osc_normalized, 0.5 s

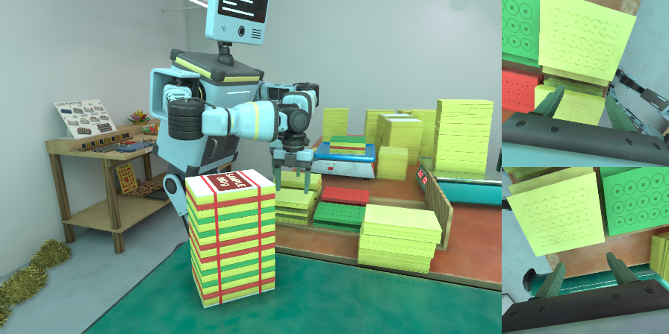R 504 -263 136, 0 -3 -100, 98 19 0, 76. L 418 -116 136, -1 2 -100, -98 -18 0, 76. Base. Camera 862 -1115 464, -49 83 -27, 86 51 -2

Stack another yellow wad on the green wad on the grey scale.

[-0.033, -0.001, -0.339, 0.000, 0.000, 0.000, -0.38, -0.011, -0.042, -0.341, 0.000, 0.000, 0.000, -0.38, 0.000, 0.000, 0.000]
